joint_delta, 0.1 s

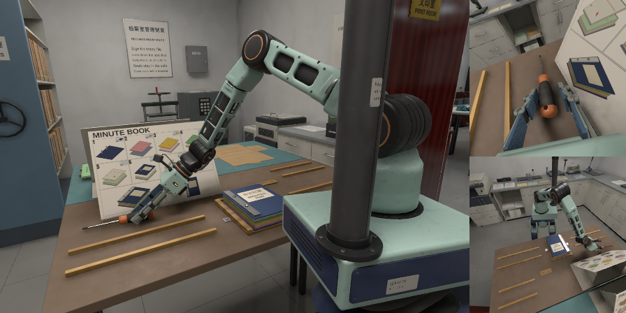R joints -21 60 18 93 77 31 41, 430 512 23, -10 76 -64, 99 13 0, 48. Torso joints 404. Base. Camera -381 355 411, 95 -18 -27, -20 -98 -3

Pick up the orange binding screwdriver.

R500500500500500500500460
